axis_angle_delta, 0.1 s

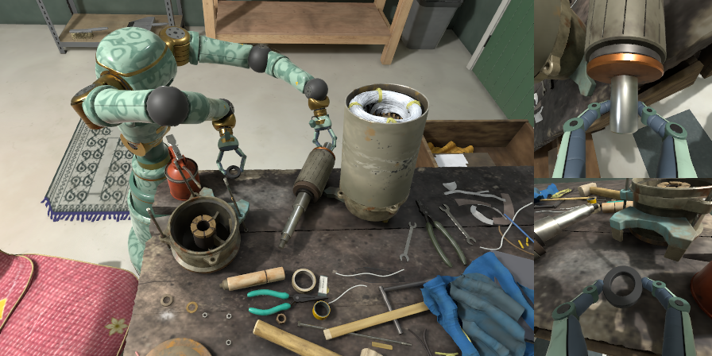R 404 -93 946, 56 -67 -49, -76 -64 0, 35, tips 0 -23 97, 0 22 97. L 602 111 939, 50 -50 -71, -82 0 -57, 19, tips 0 16 96, 0 -14 96. Camera 736 -623 1668, -25 59 -77, 90 44 4

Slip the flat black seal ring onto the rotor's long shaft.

right position: 0.1 0.4 0.4; rotation: 0.79 -0.62 0.00 3.5; gripper: 3.1; thumb: 0.0 0.2 0.0; index: 0.0 -0.3 -0.1
left position: 0.0 -0.1 0.1; rotation: 0.56 -0.43 -0.71 0.2; gripper: 0.5; thumb: 0.0 -2.3 -1.2; index: 0.0 2.7 -1.5
